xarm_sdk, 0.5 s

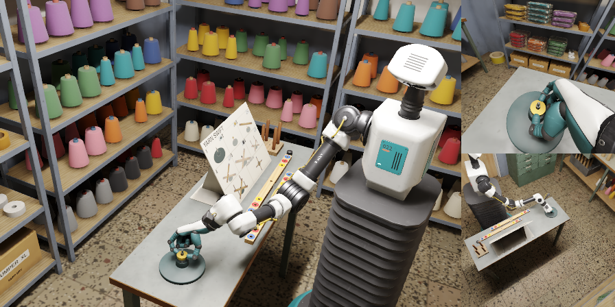R 627 -423 44, 49 11 -86, 20 -98 -1, 17, tips 16 24 107, 17 67 108, 7 45 62, -10 43 56, -22 42 50. Base. Camera 1355 240 1044, -70 -48 -52, -59 80 6
arm.set_servo_cartesian([627.5, -423.1, 43.9, -179.2, -30.4, 11.4])
arm.set_gripper_position(148)
arm.move_thumb(15.9, 24.2, 107.2)
arm.move_index(17.2, 66.9, 108.0)
arm.move_middle(6.5, 44.9, 62.5)
arm.move_ring(-9.9, 42.9, 55.7)
arm.move_little(-22.0, 42.0, 50.4)
base.move(0.0, 0.0, 0.0)

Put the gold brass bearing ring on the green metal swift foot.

arm.set_servo_cartesian([627.3, -423.0, 32.0, -179.2, -30.4, 11.4])
arm.set_gripper_position(13)
arm.move_thumb(16.7, 27.6, 105.0)
arm.move_index(18.4, 60.3, 105.3)
arm.move_middle(6.5, 45.0, 62.4)
arm.move_ring(-10.0, 43.1, 55.6)
arm.move_little(-21.6, 42.0, 50.3)
base.move(0.1, 0.0, 0.0)
